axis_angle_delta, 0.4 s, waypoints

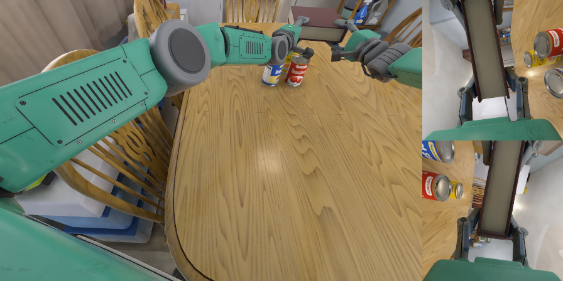R 891 -137 1014, 82 58 0, 0 0 100, 45. L 877 -30 1014, 94 -35 1, 0 -1 -100, 45. Base. Head 20 50. Camera 121 25 1253, 60 22 -77, 34 -94 0

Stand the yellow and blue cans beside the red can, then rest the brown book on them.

right position: 0.0 0.1 -5.9; rotation: -0.09 -0.93 0.35 1.0; gripper: 3.5
left position: -0.1 -0.1 -5.9; rotation: 0.40 -0.90 -0.18 0.7; gripper: 3.5
base: 0.0 0.0 0.0
head: 0.1 0.0
